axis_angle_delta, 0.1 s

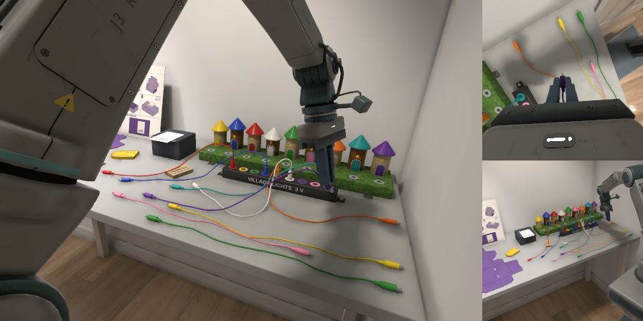R 542 -267 980, -14 -23 -96, -85 53 0, 10. Base. Camera -2 -196 1228, 90 19 -38, 22 -98 3

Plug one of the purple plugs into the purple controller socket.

position: 3.5 1.5 0.9; rotation: 0.70 -0.50 -0.51 15.8; gripper: 0.0
base: 0.0 0.0 0.0
